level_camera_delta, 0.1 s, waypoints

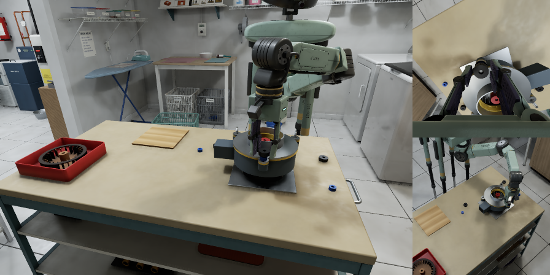R 147 312 587, 0 100 0, -79 0 62, 37. Base. Camera 456, -1 42 91, 100 3 0

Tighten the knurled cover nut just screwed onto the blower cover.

R500500500500421500500 B500501500
